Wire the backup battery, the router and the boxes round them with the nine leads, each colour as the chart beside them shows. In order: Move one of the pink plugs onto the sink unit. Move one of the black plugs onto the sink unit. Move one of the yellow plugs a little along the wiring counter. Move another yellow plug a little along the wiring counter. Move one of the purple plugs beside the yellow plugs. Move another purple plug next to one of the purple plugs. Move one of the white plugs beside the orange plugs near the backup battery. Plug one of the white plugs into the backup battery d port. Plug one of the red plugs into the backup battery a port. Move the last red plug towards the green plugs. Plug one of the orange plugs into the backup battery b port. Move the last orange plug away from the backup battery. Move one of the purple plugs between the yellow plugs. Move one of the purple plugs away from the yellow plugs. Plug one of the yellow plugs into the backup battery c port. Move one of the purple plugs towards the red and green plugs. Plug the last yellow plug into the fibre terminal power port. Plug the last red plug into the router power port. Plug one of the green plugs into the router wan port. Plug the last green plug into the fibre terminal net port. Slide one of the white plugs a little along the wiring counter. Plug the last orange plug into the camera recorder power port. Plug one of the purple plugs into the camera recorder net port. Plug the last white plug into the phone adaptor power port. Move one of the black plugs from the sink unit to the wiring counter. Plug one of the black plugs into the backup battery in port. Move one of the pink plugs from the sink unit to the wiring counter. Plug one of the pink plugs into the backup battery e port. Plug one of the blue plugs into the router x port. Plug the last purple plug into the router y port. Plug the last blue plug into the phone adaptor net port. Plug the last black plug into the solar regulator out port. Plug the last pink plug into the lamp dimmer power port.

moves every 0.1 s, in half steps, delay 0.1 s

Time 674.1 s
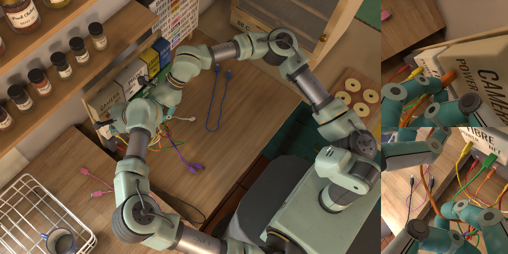C564 R474765387452580463542558570012t500528601i507501643m493501643e570721426 L443761386448578535436438545020t500472599i508490645m492489645e474709295

hold
Rt500500498 L485500510
L494504502
Rt500499498 L503508495
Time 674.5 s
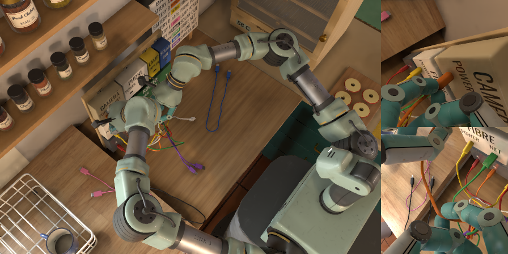C564 R474765387452580463542558570012t500529601i507501643m493501643e570721426 L442761386449578535436438545023t500472600i508488645m492486646e474709296

L511510488
L512508487
Rt500500501
Lt500500499i490503495
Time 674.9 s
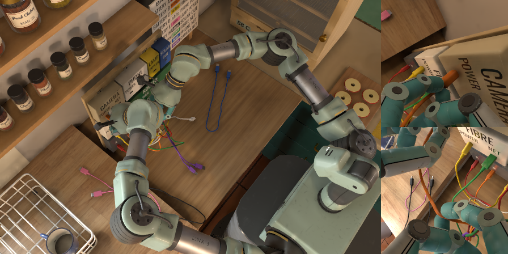C564 R473765388452580463543558570012t500528600i507500643m493501643e570721426 L444762385448578536436437544014t500472600i507497644m491495644e473709293

Rt500501502 Li491502496m512506493
Lt500500501i492502496
Lm511507492
Rt500500499 Li507496501m496498499
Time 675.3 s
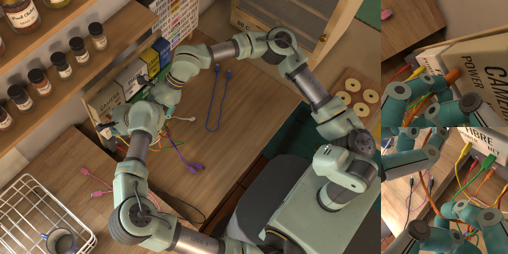C564 R473765388452580463543558570012t500528602i507500643m493501643e570721426 L444763384448577536437436544013t500472600i507498644m492497644e473709293

Rt500499498 Lt500500501i507495500m494496499
Lt500499502m494495499
Li506496501m494495501
Lt500500499i501498502m499498503
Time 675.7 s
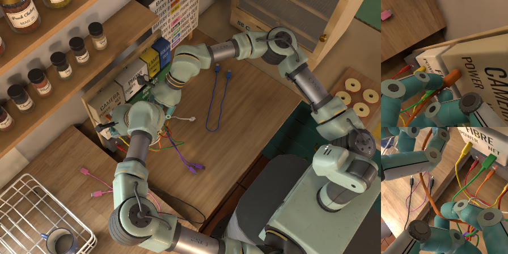C564 R473765388452580463543558570012t500528600i507500643m493501643e570721426 L444763384447577536437436544022t500472602i513494644m487494642e473709293

Rt500500501 Lt500501497i499499502m502501502
Lt500501498m504502502
Rt500501502 Li498501501m502501501
hold
